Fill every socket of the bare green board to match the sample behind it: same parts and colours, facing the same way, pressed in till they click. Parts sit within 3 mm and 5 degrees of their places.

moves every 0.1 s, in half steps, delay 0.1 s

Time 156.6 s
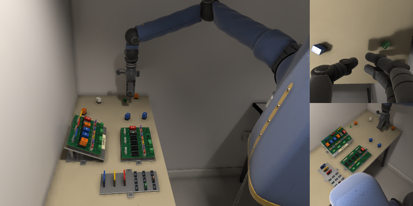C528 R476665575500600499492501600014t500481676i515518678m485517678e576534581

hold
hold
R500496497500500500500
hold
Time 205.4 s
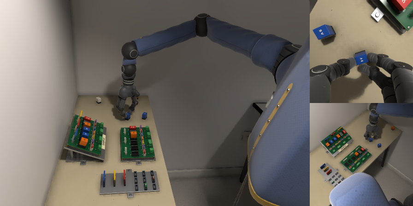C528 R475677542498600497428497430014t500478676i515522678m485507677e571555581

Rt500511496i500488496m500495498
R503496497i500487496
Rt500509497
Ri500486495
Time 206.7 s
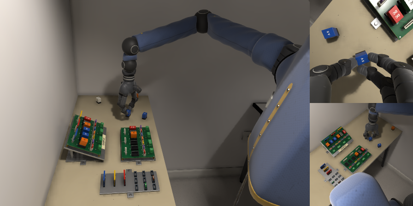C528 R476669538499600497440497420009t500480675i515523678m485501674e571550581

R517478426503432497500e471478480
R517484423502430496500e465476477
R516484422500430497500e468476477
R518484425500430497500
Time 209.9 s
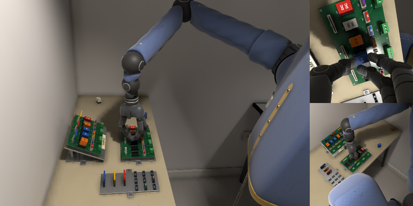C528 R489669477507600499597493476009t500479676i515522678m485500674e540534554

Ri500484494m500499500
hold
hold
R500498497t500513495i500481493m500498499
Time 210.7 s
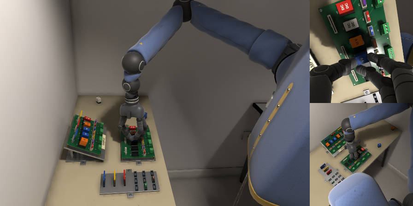C528 R488669477507600498597493476007t500480676i515522678m485498673e540533555

hold
hold
hold
R500502497502502499500
R500506497500502497500
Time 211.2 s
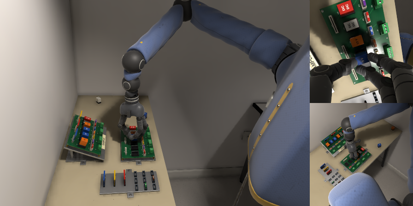C528 R488668477507600498597493476007t500480676i515522678m485498673e540533555

R500510497500502497500
R500510497
hold
hold
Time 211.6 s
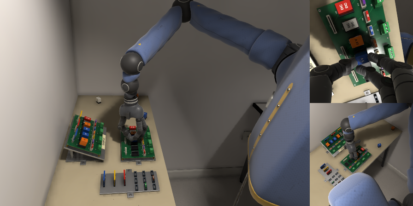C528 R488670477509600498596491474007t500480676i515522678m485498673e539534554

hold
R502502499t500521491i500473489m500493496
Rt500525488i500470487m500490494
R503504497t500526488i500469486m500489494
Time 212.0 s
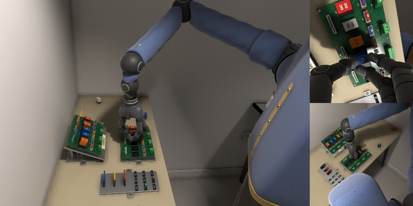C528 R488670477509600499596491474006t500481676i515522678m485496673e539534554

R503506497i500468486m500492496
Rm500494497
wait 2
R503506497
R503510497
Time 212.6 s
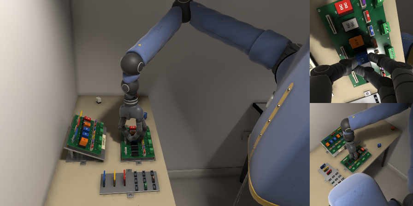C528 R488670477508600499596492474004t500481676i515522678m485494672e539534554

R504512499
R504512499
R504512499
hold
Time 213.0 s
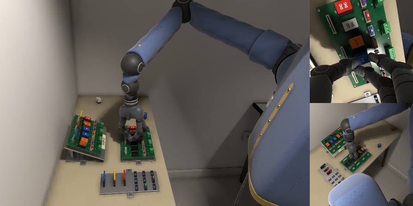C528 R488671477508600499596492474004t500481675i515522678m485494672e539535554

Ri500468486m500496498
Rt500527487i500472490m500493496
hold
R504512499
R504516499
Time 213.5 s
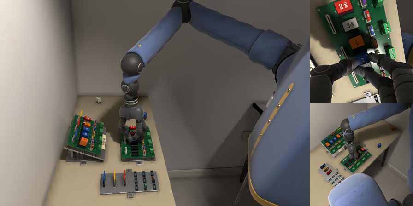C528 R488671477508600499596492474004t500482675i515523678m485494671e539535554

R504518499
R504516499
hold
hold
R506508498t500514494i500485495m500497498
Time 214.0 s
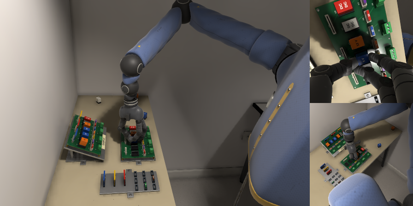C528 R488672477509600499596491474003t500483675i515524679m485493671e539536554

R507502496t500500501i500499500m500499500
R507502496t500499500i500501500m500502500
R505498496t500498500i500503500m500503500
R505488496t500497499i500504500m500505500
R504478499t500494500i500505500m500515504
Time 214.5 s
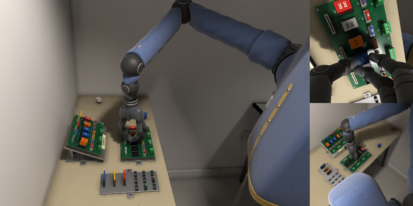C528 R488672477509600499596491474007t500480676i515525679m485494671e539536554

R503478497t500493500i500502499m500526505
Rt500493501i500498499m500523505e503492500
Rt500499501i500496500m500516504
Rt500502501i500496500m500508502
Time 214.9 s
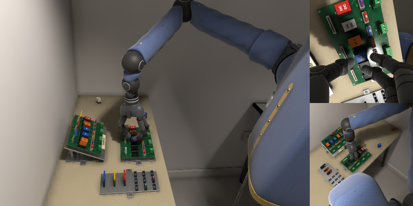C528 R489668477508600498596492474027t500472676i515528678m485516676e540533554

Rt500500501i500501500m500507501
R502494499
R502486499t500498500
R503466503500498500500m500502501
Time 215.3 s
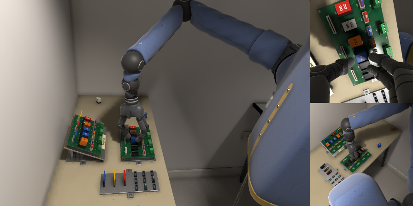C528 R489668477508600498596491474031t500472677i515527678m485525678e540533554

R504450515500492500500
R511454551500474503500m500501500
R519474588498458504500e565476550
R524496613498448504500e577482558
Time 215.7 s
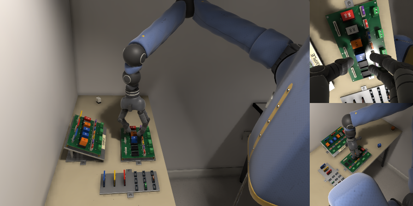C528 R490661482508600499598492482034t500471677i515528678m485527678e545528558

R523510619500444503500
R523516619501442504500
R522516614501442504500e576528559
R524514616503444503500e580540561
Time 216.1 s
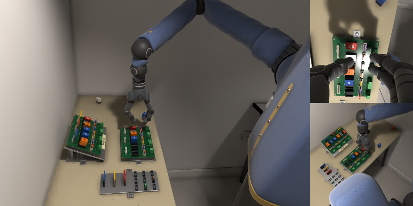C528 R494662506505600500598495522034t500471677i515528678m485527678e562526570

R525516617503444503500e579532554
R524518616503444503500e574526545
R522516607503448503500e573540544
R518520584504460502500e559544537
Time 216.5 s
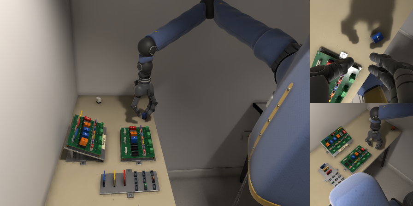C528 R499666530503600501581497559034t500471677i515528678m485527678e578532581

R513520557504472502500
R505510525
R502502506
hold
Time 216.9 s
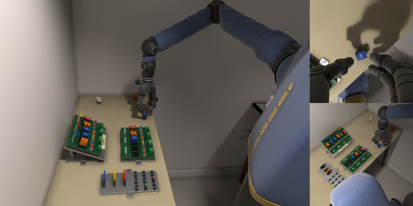C528 R502670544501600503566497575034t500471677i515528678m485527678e587537586

R502496496500500500500
hold
R500498497
R500510497
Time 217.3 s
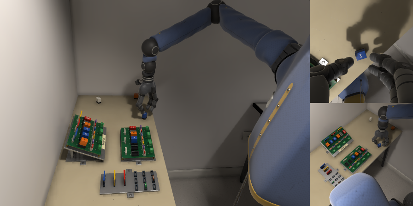C528 R502670544501600503566497575034t500471677i515528678m485527678e587537586

R502522496
R502530496
R500528497
R500516497
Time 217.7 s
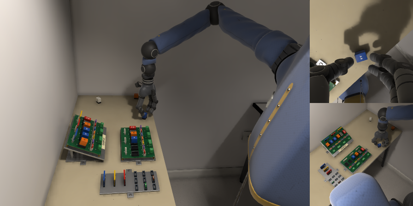C528 R502674544501600503567497575034t500471677i515528678m485527678e586540586

hold
hold
hold
hold
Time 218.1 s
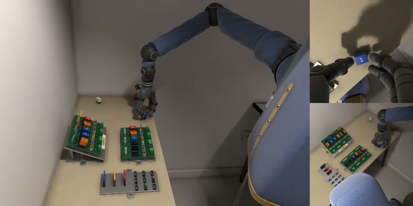C528 R502677544501600503567497575034t500471677i515528678m485527678e585541586

Rt500505500i500494500m500496500
hold
Rt500505500m500496500
Rt500505500i500494500m500496500
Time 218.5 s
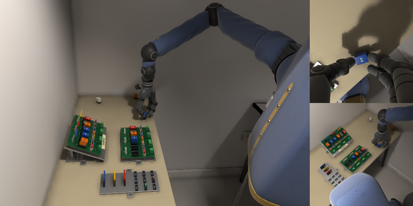C528 R502677544501600503567497575026t500475677i515523678m485524678e585541586

Rt500505500i500494500m500496500
Rt500500499i500499500m500496501
Rt500500499i500500499m500496500
Rm500495500
Rm500494500
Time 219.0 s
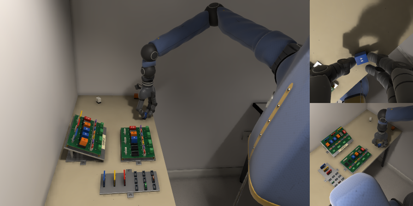C528 R502677544501600503567497575022t500476677i515522679m485520678e585541586

Rm500495500
Rm500495500
Rm500494500
hold
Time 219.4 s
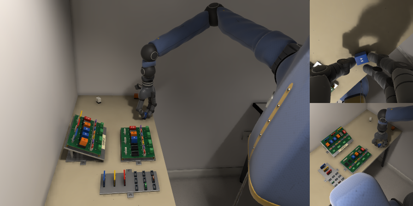C528 R502677544501600503567497575019t500476676i515523678m485514678e585541586

Rm500494500
Rt500503499i500497499m500498499
Rt500508497i500493497m500496497
Rt500513496i500489497m500493496
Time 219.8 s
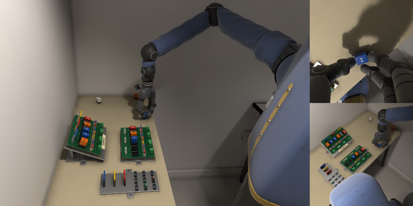C528 R502677544501600503567497575016t500476676i515523678m485508678e585541586

Rt500512496i500489497
Ri500488496m500495498
Rt500510497i500485496m500497499
R500496497i500485495
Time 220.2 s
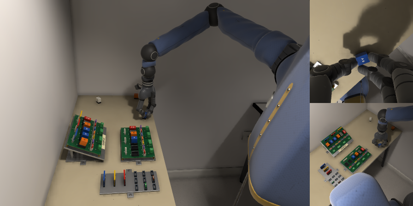C528 R502677544501600503567497575009t500481675i515523679m485502675e585541586

hold
Ri500484495m500498500
R502498496
hold
